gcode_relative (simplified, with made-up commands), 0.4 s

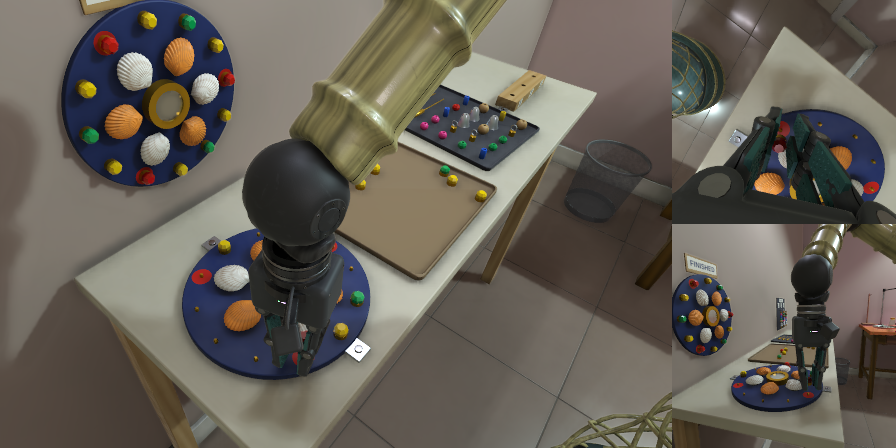R 743 165 64, -1 0 -100, 100 1 -1, 18. Base. Camera 630 418 523, 21 -70 -69, -93 -35 6

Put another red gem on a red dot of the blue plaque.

G91 G1 X0.0 Y3.8 Z-15.6 A0.1 B-0.4 C0.1 S0.0
